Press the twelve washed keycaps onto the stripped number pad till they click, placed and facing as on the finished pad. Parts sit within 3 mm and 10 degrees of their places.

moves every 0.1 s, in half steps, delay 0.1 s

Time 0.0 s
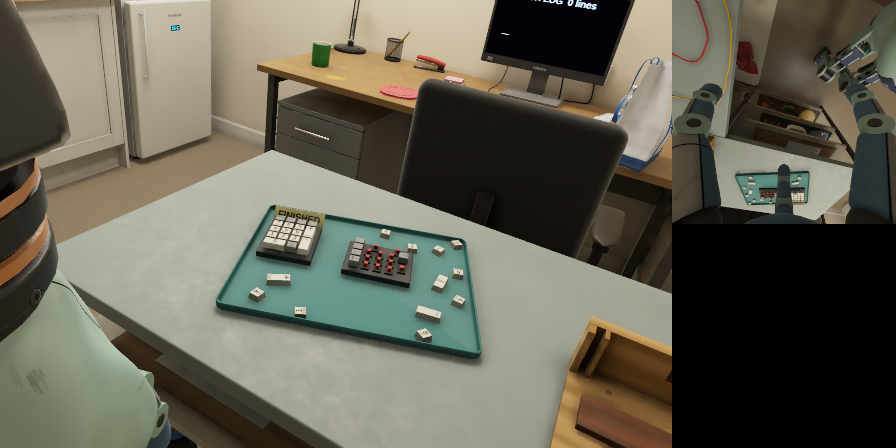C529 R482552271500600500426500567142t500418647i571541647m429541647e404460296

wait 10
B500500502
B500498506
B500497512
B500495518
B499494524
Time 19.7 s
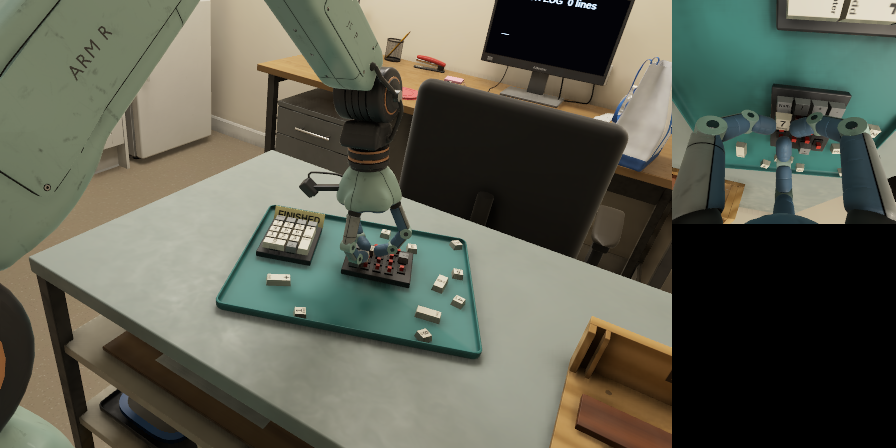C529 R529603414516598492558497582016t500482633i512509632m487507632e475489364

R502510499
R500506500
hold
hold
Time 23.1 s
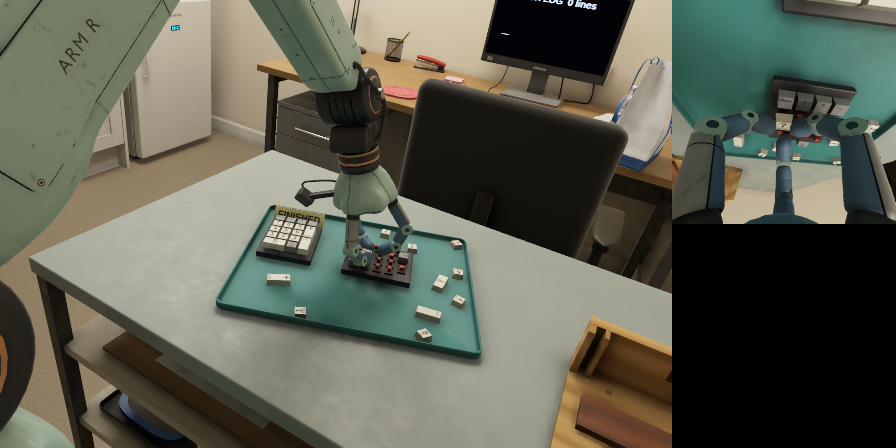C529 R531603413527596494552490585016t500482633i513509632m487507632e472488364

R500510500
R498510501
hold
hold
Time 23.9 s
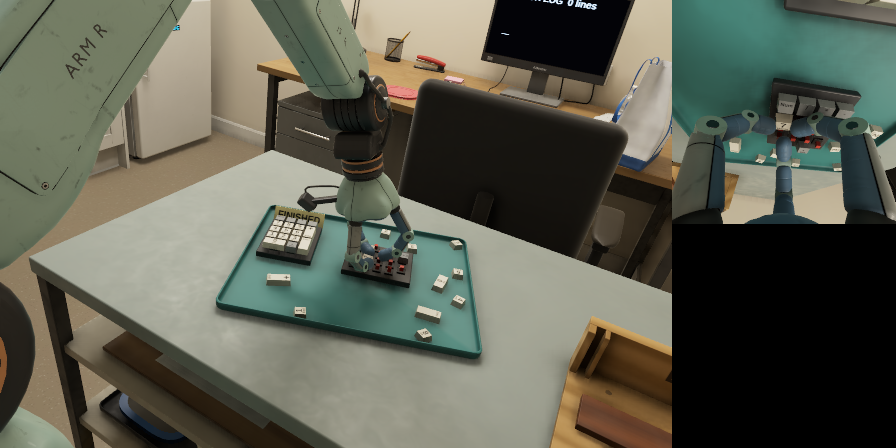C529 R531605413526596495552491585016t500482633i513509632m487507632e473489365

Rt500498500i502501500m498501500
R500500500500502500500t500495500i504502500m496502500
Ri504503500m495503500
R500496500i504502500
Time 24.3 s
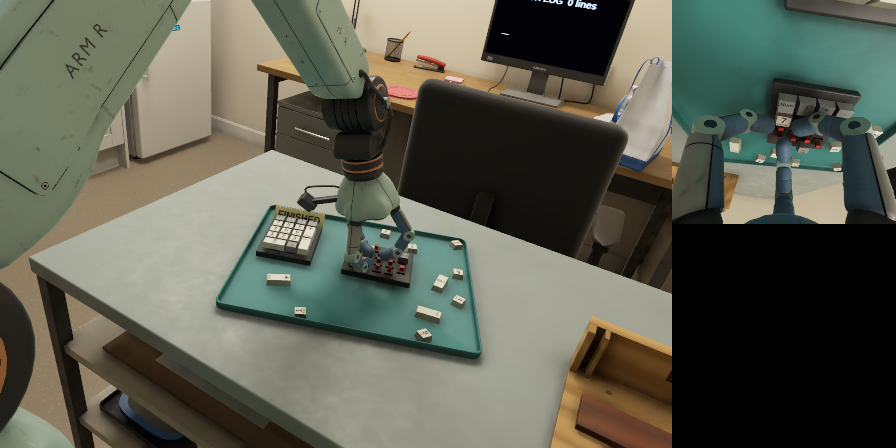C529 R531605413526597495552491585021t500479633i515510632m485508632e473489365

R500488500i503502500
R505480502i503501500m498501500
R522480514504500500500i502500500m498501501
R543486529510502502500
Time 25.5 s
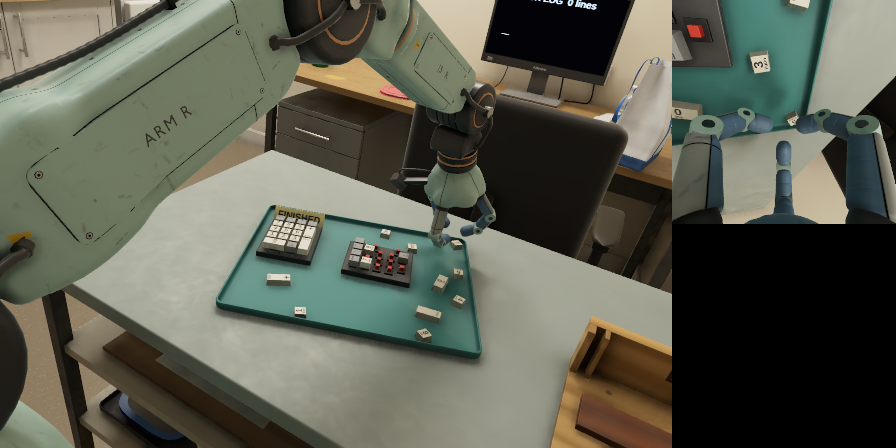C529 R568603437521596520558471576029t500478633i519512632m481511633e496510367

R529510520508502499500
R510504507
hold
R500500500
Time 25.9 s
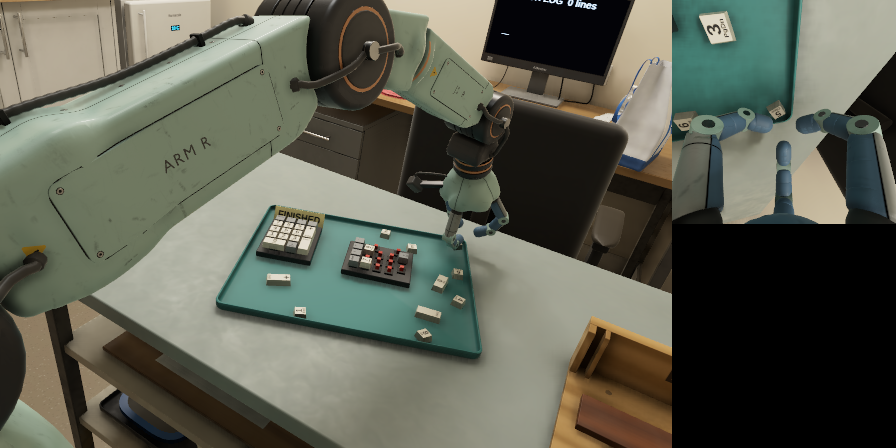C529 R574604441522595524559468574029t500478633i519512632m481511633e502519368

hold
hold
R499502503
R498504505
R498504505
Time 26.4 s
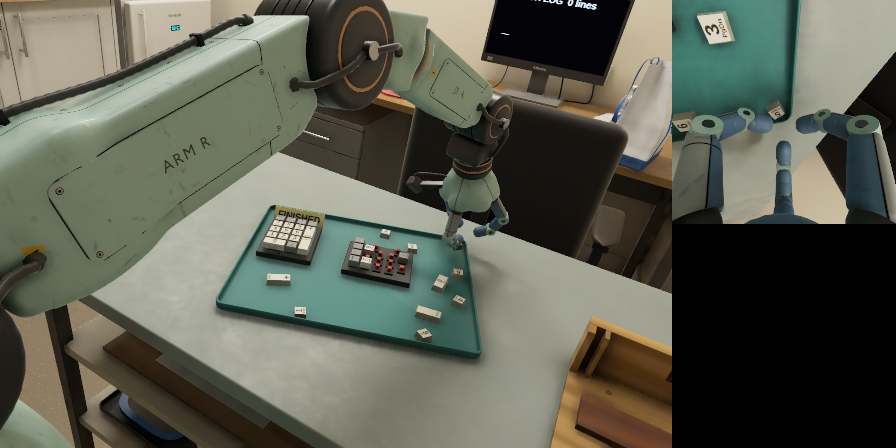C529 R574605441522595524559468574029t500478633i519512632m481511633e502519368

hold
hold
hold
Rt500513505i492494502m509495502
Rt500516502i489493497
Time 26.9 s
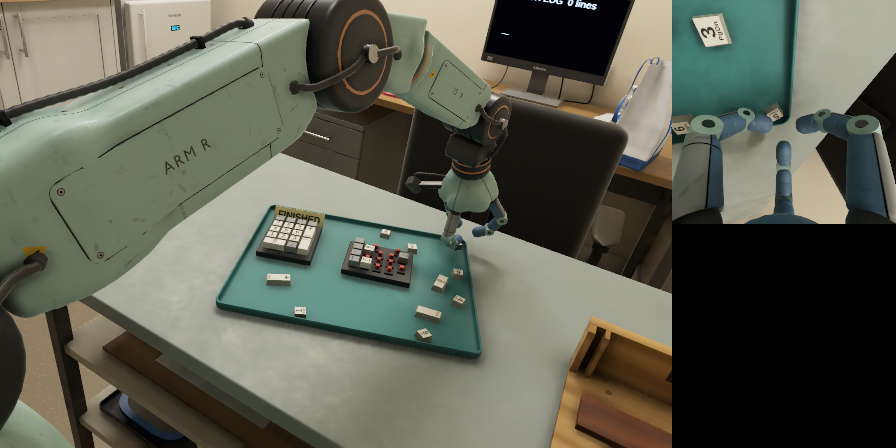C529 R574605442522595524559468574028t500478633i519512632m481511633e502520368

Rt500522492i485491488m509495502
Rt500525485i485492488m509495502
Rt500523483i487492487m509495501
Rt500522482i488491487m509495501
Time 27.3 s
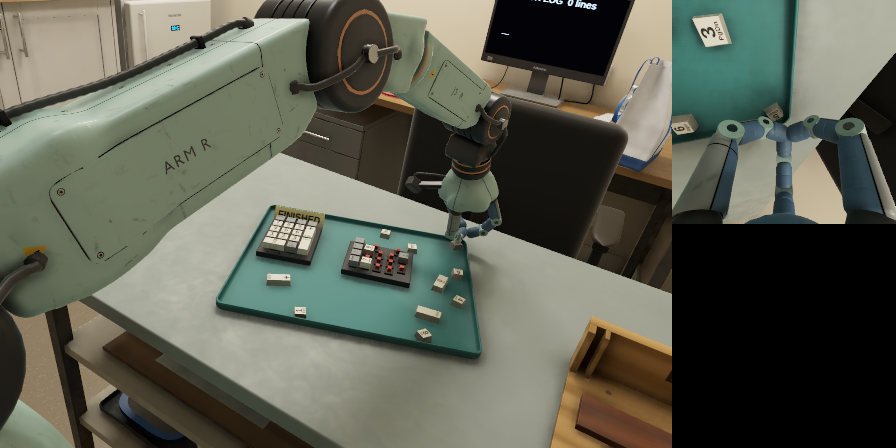C529 R574605442522595524559468574000t500499631i508508628m490506637e502520368

Rt500521480i488489487m509494501
Rt500520479i489488487m509495501
Rt500520478i490487487m505497502
Rt500519477m501499503
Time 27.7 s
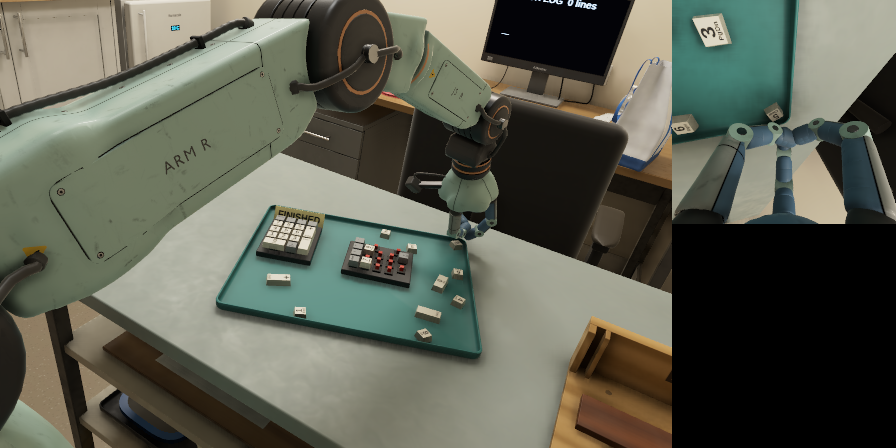C529 R574605442522595524559468574005t500509627i508514627m494503642e502520368

Rt500519477i491485488m498501504
Ri491484488
Ri492484489
R497504499t500515479
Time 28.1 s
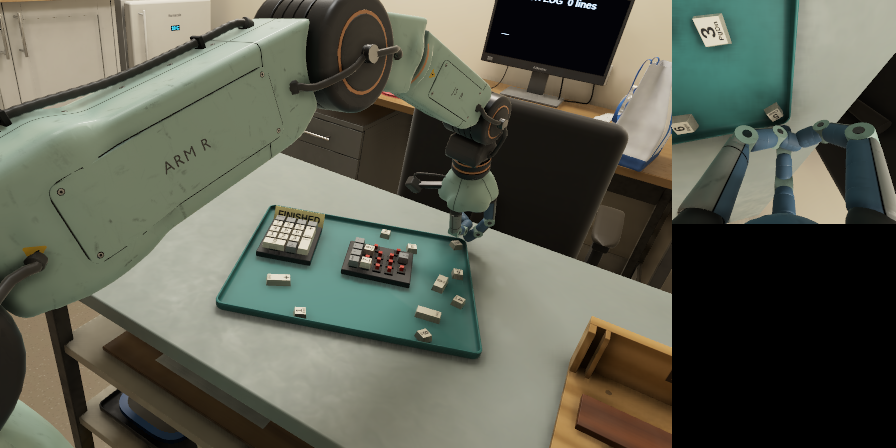C529 R574605442522595524559468574012t500514625i509518625m493504646e502520368

R493508499i492483490
R496510500i493483491
R498510501501500502500
R498512501
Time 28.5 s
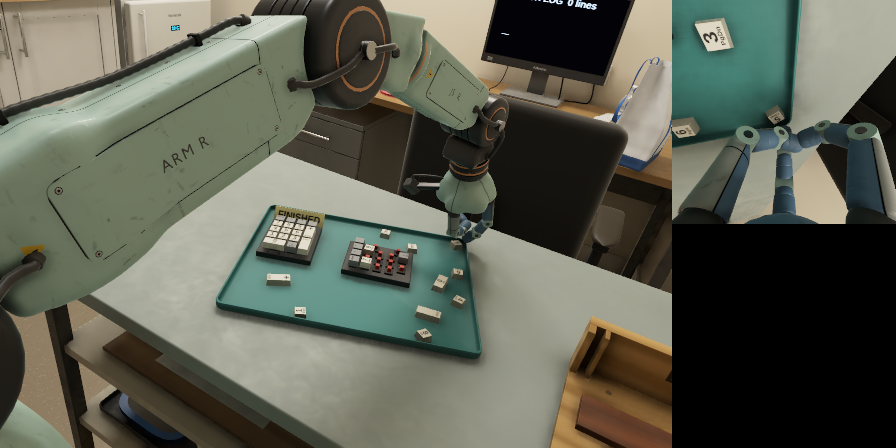C529 R573606442522594524559467574013t500515624i510518624m493505646e501519368

R498514501m500498500
R495516498m500497501
R490516498
R488516497m500495502
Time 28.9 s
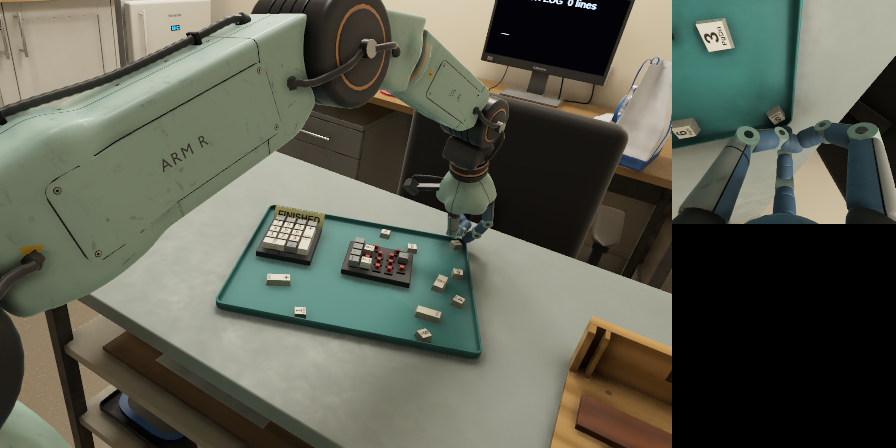C529 R573606442522594525559467574014t500515624i510518624m493506647e501519368

R488518497m500492501
R485518496m502489499
R480520494m504485495
R480516494m505487493
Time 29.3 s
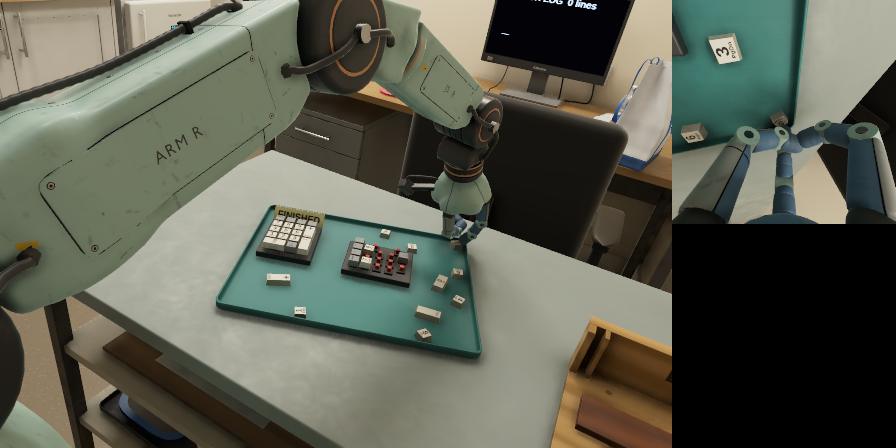C529 R570606441522594525559467574015t500515624i510518624m491505649e500516368

R477512493m503489494
R479510492m502492495
R481508491m500499497
R482506493m498506501
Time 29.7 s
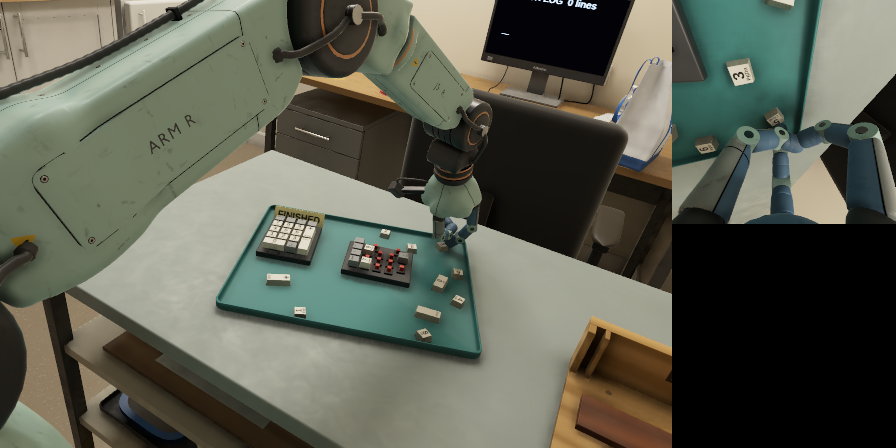C529 R566607440522594525559467574012t500515624i510518624m495497643e497513368

R482500495m497510504
R487498495m498507504
R489498496
Rm500500501
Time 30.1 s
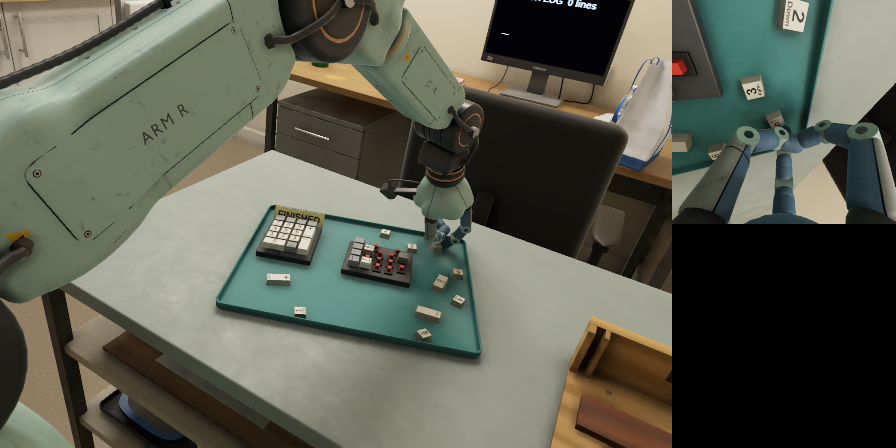C529 R563608438521595525559467574014t500515624i510518624m493505646e495510368

R498498501
R500488500
R502478499
R502480499
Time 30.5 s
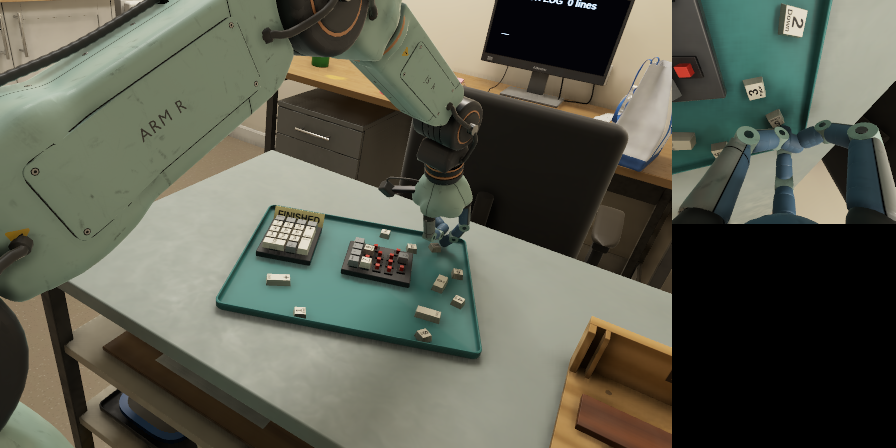C529 R562606438521595524559468574013t500515624i510518624m493504647e494508368

hold
hold
hold
R495510504499500533500t500490501i502494508m492504486
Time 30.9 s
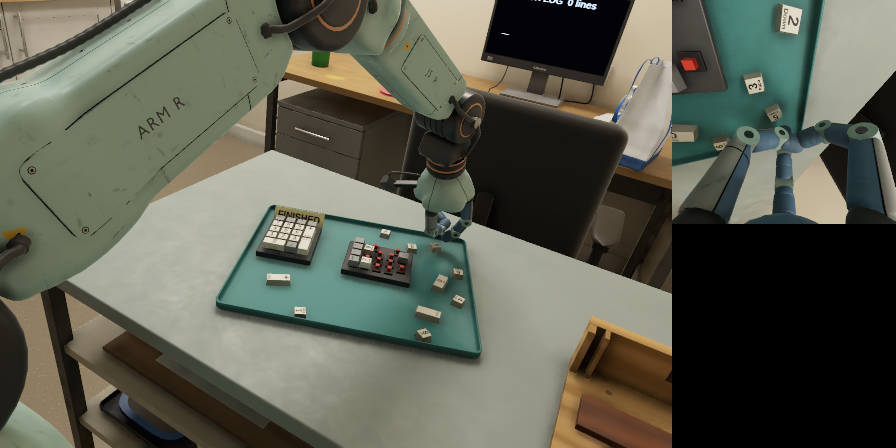C529 R562604438521595524559468574013t500515624i510518624m493504647e494507367

R488518507499500562500t500466509i508498509m485508489
R493514505499498548500i508499508
Ri509499504m492505495
R496498500502500504500t500488501i505497501
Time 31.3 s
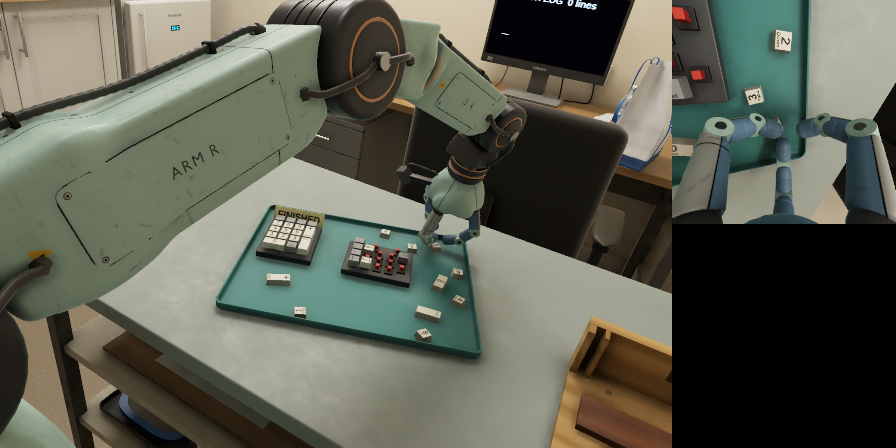C529 R560607439493597524566487574023t500485632i516515632m481511636e504520367

hold
Ri500498500
hold
hold
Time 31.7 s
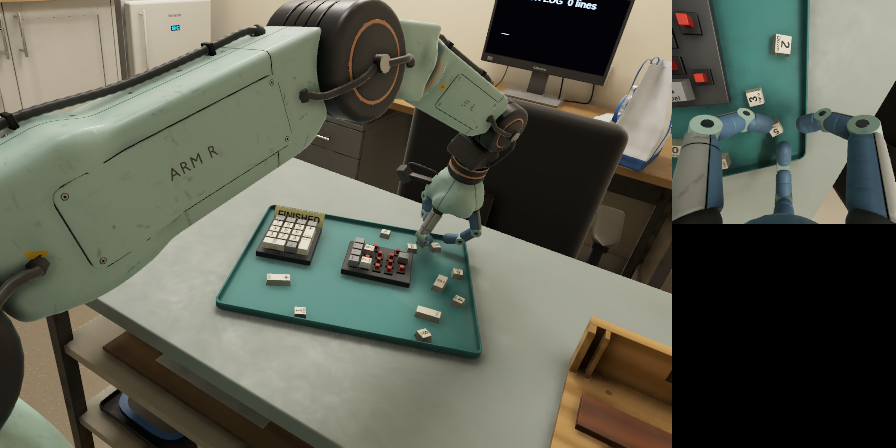C529 R560607439492597525566486574029t500477632i520512633m480511632e504521366

R503500501500512504500
R506502499499522507500
R505510498498516505500
R502518499498506501500
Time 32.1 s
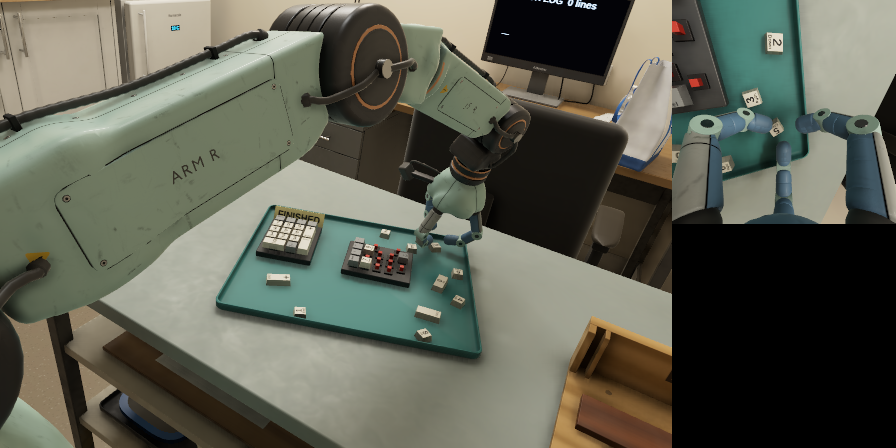C529 R560607439491596525573489567029t500477632i519511632m480511632e505522366

R501516502
R501510502
R500506500
hold
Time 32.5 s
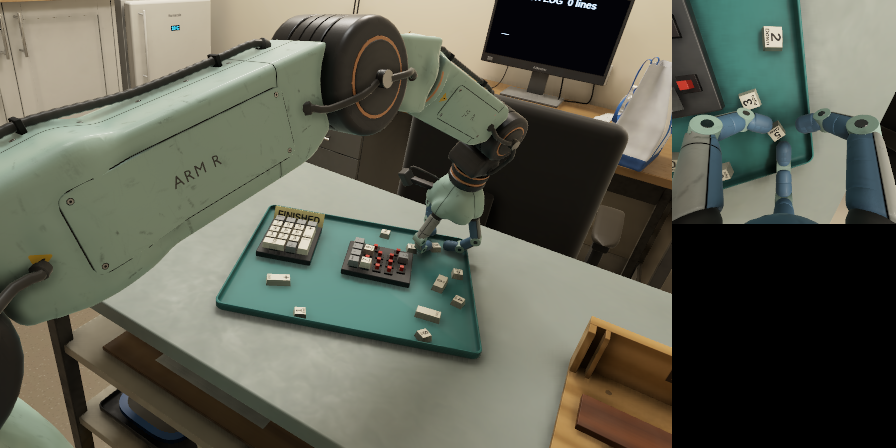C529 R561610439492597524574490566029t500477632i519511632m480511632e506524367

hold
hold
Rt500505500i496498500m504498500
hold
Rt500505500i496498500m504498500
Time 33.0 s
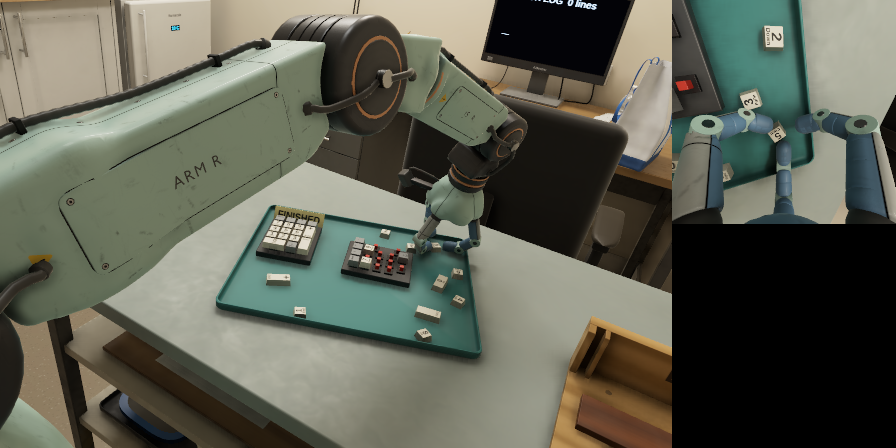C529 R561610439492597524574489567026t500479632i518510633m482510633e506524367

Rt500504500i496497500m504498500
Ri496497500m504498500
Rt500499500i499500500m501500500
Rt500499499i499500499m502498498
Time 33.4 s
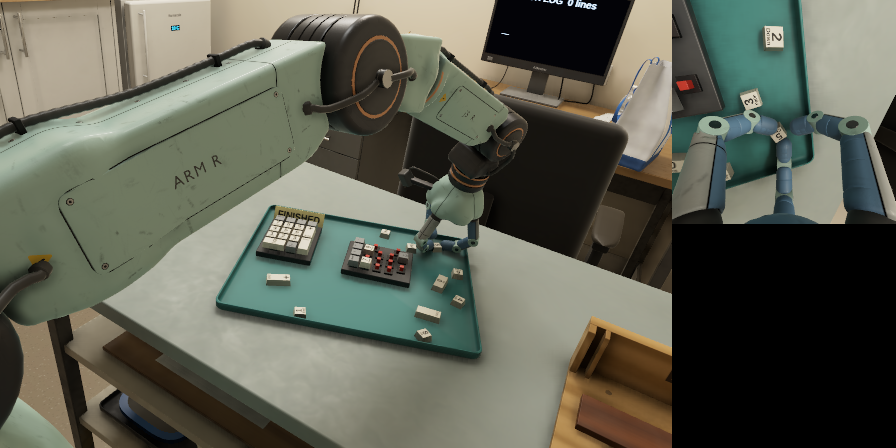C529 R561610439492597524574489567017t500483633i513507633m485509633e506524367

Rt500502499i498499499m503497498
R500496500
R500486500m502498499
R496482495499488498500t500502499
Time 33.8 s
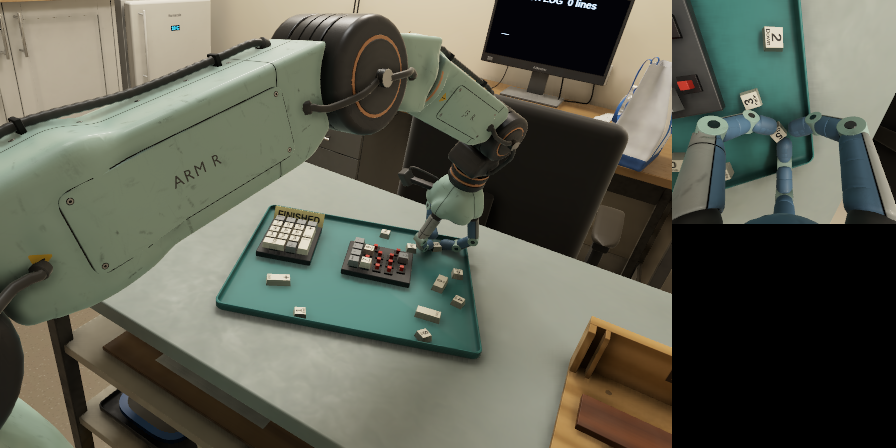C529 R561609439492597524574490567016t500483633i512507632m486509633e506524367

R489482490499468492500
R480482485496446486500
R472480477493426484500
R466480473490410483500
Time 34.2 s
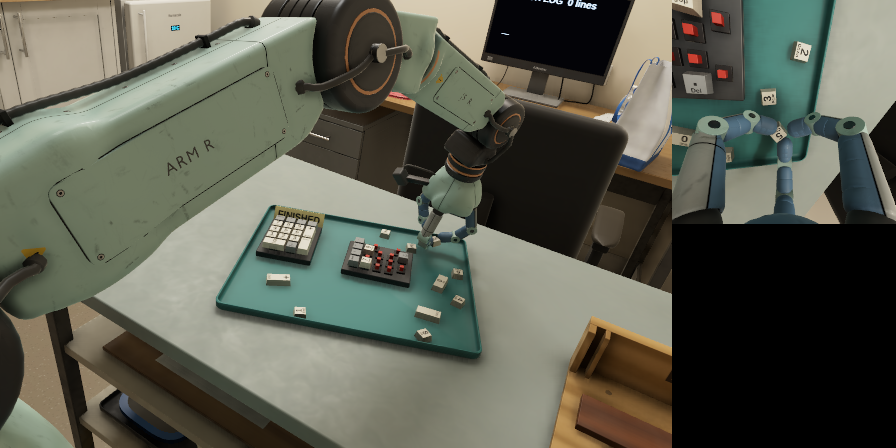C529 R557605436492598520550487586016t500483633i511507632m486509633e503519366

R465480470489402485500
R464484468488398488500
R462488469487396490500
R462490469489394494500
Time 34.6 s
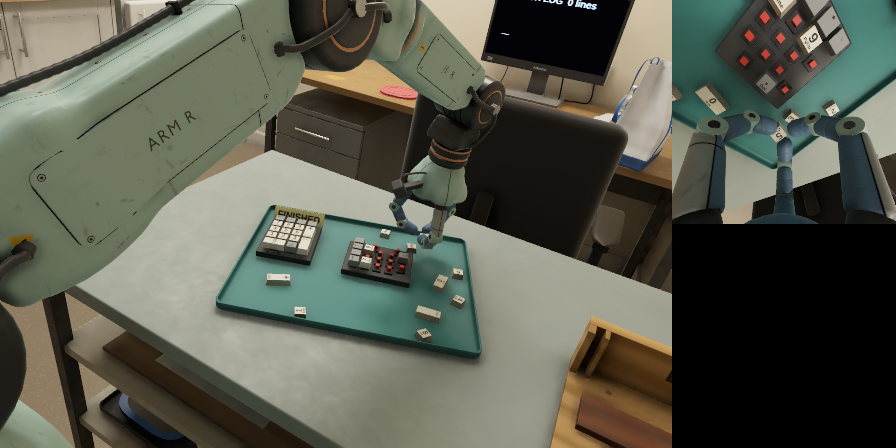C529 R550602429493600507478492597016t500483633i511506632m486509633e498511367

R464492468488396499500
R464496468487396501500
R462500469486396504500
R463504470486398508500
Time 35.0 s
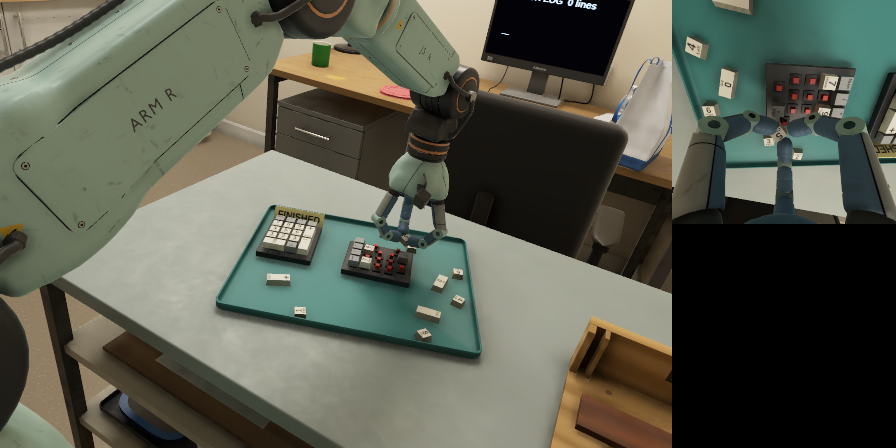C529 R542600422495600493415499553016t500483633i511506632m486509633e492505367

R466508472485404511500
R471508474488416512500
R475508478491432510500
R484506488495456509500
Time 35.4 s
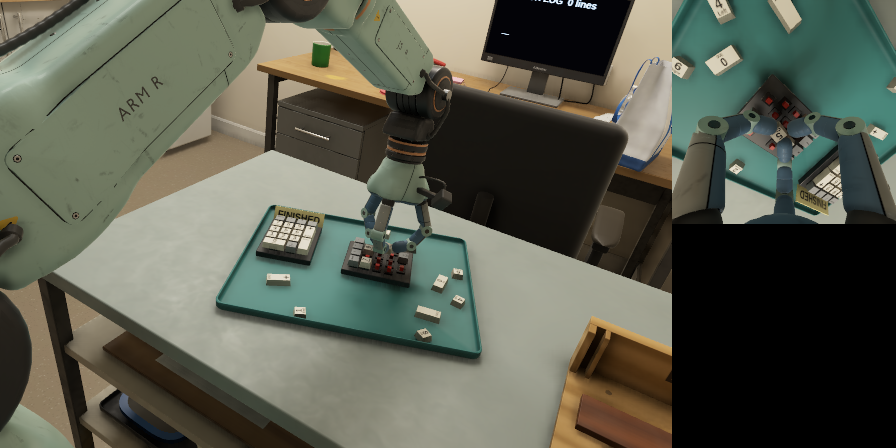C529 R534602416496598481401494489016t500483633i511506632m486509633e487503369

hold
R499500498498496501500
hold
R500500500
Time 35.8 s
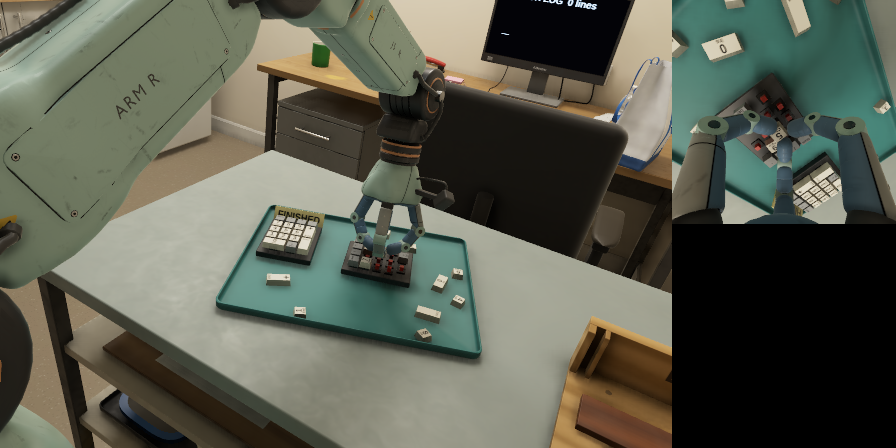C529 R533602415496598478404491475016t500483633i511506632m486509633e486502369

hold
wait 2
R500506500498502496500
R498510501498502495500
R498510501
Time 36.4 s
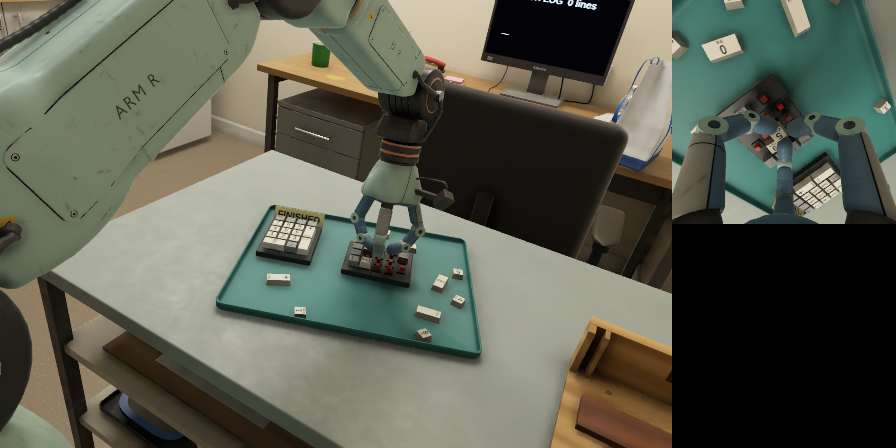C529 R533603415497597478403492476016t500483633i511506632m486509633e485502369

R499508498499500498500
hold
hold
hold
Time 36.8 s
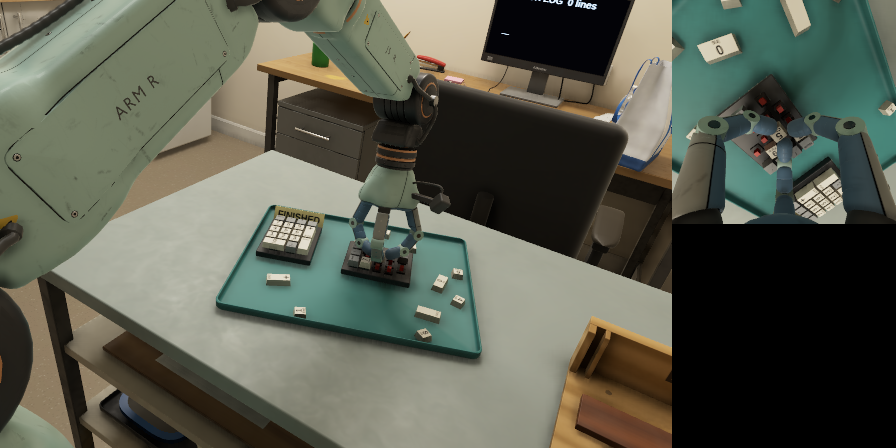C529 R533604415499597477403493476016t500483633i511506632m486509633e485503370

Rt500501499m501498499
R501500502500498500500t500499500m501500500
Rt500498500i502501500m498501500
Rt500495500i504502500m496502500
Rt500495500i507504500m495503500
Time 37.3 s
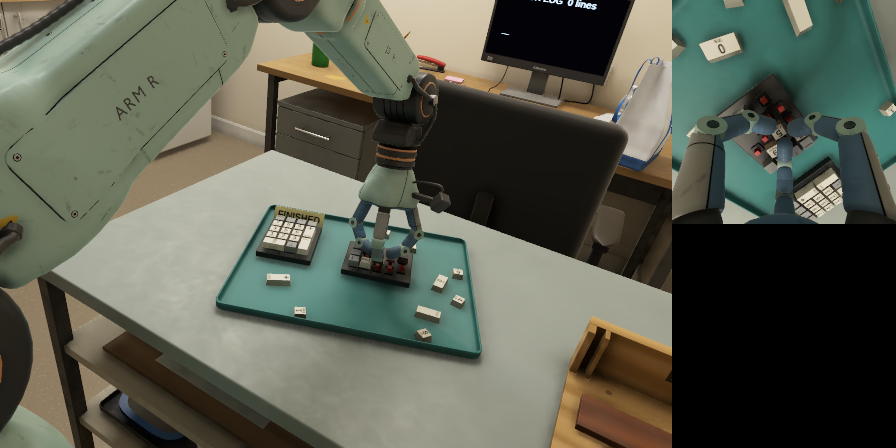C529 R533604415499597477403493475017t500481633i512507632m485510633e485503370

R499498498i507504501m496502500
R499490498
R497480497500504500500m499500500
R481480482503516497500
